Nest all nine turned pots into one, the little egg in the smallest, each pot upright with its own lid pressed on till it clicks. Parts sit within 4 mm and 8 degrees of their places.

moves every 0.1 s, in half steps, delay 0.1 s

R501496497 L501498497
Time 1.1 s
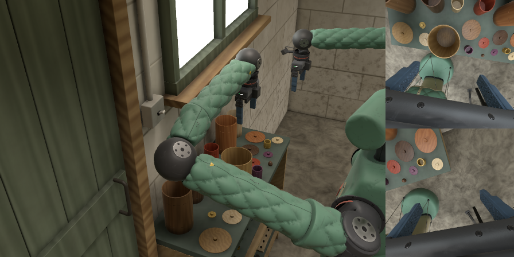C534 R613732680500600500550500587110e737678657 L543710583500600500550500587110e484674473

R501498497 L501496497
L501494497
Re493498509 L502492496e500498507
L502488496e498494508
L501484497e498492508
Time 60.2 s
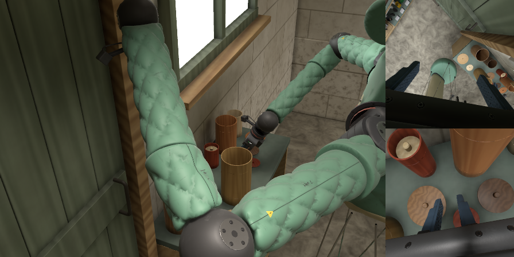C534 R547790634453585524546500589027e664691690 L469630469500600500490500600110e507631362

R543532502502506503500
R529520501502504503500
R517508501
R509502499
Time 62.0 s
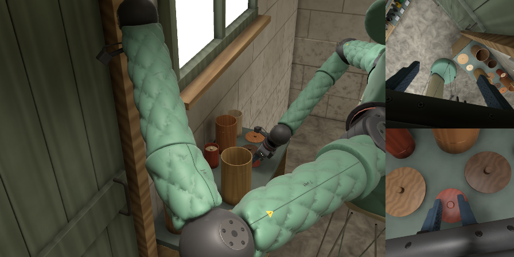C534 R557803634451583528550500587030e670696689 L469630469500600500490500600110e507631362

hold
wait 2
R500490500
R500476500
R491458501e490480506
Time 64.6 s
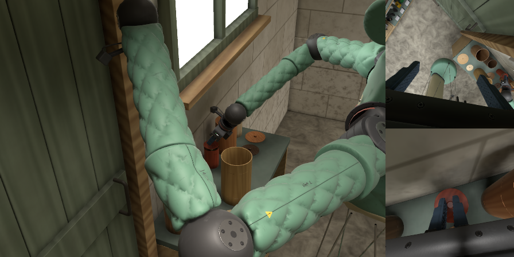C534 R510776635451583528550500587012e635689688 L469630469500600500490500600110e507631362

R504512500
R503512501
R503512501
R503512501
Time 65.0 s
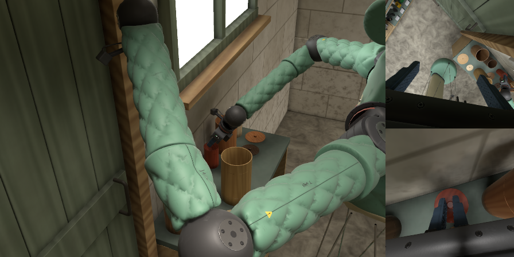C534 R510778635451583528550500587012e635690687 L469630469500600500490500600110e507631362

R503514501
hold
hold
hold
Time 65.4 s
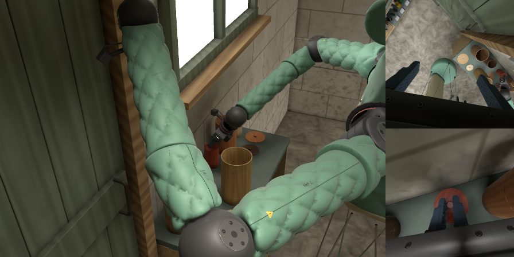C534 R510779635451582528550500587012e635691687 L469630469500600500490500600110e507631362

R501492502
R505476501
R522456501e510476508
R544444499e529470513
R570440500e551470516
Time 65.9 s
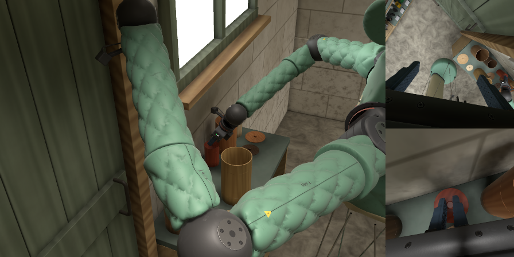C534 R511775635452583528550500587012e637689688 L469630469500600500490500600110e507631362

R589446505e570472516
R599452510e584470515
R602454518e594468514
R597456530e601466509
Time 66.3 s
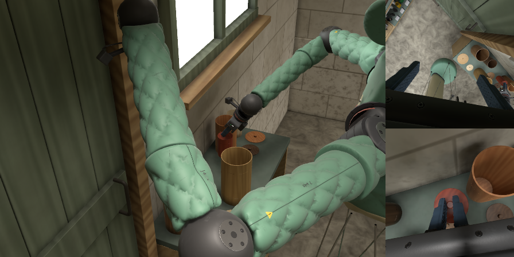C534 R528764636451583528550500587012e653682692 L469630468500600500490500600110e507631362

R593456542e607466504
R582456558e609460500
R571456572e604458494
R555456584
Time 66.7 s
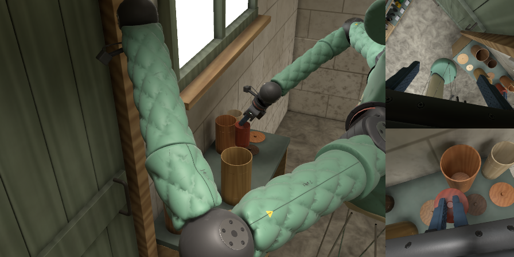C534 R547755644451583528550500587012e677674693 L469630469500600500490500600110e507631362

R538456594
R516460597
R498460602
R481468600
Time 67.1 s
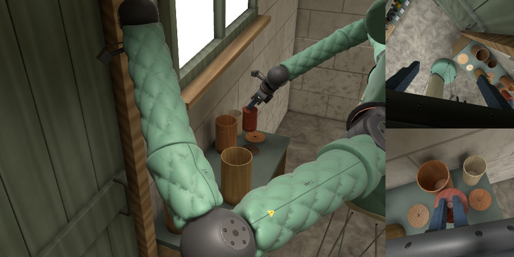C534 R555747663451583528549500587012e696666690 L469630469500600500490500600110e507631362

R468478598
R458492590e466494509
R456500578
R460506566
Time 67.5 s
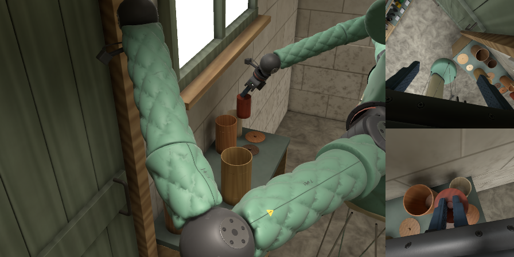C534 R549743684452583528550500587012e696664691 L469630469500600500490500600110e507631362

R469510549
R481506530
R489502516
R497500507
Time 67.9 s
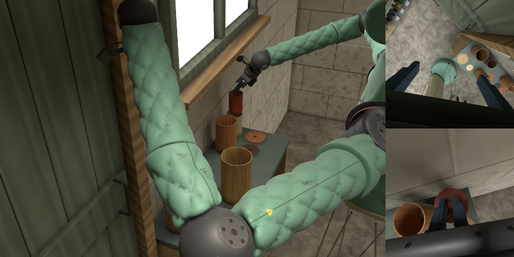C534 R542745695451583528550500587012e690665692 L469630469500600500490500600110e507631362

hold
hold
hold
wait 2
R502496496
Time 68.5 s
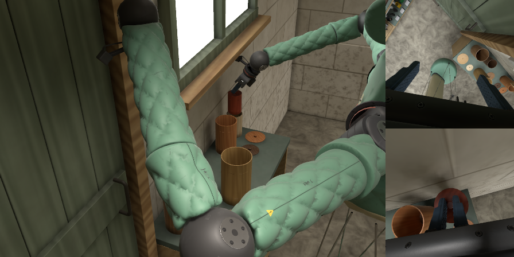C534 R541746696451583528550500587012e689665692 L469630469500600500490500600110e507631362

hold
hold
hold
R502502496501500502500
R502508496
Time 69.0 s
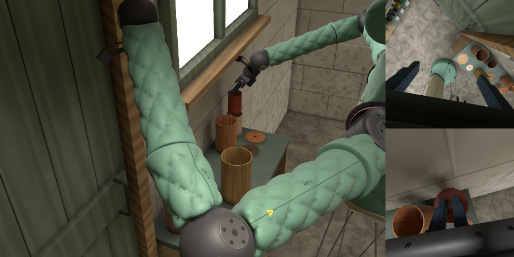C534 R541746696451583528550500587012e689665692 L469630469500600500490500600110e507631362

R502514496501500502500
R502522496
R503540498
R502558499
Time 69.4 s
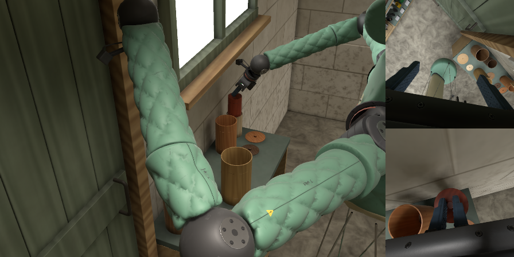C534 R541750695451582528550500587012e689666692 L469630469500600500490500600110e507631362

R502582499e463526504
R502592499e458526504
R502588499
R503572498
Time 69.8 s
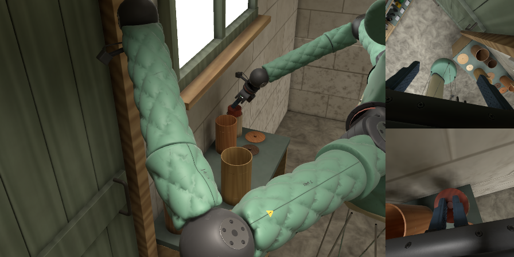C534 R541768696451582529550500587012e684671692 L469630469500600500490500600110e507632362

R503546498
R503524498
R502510499
hold
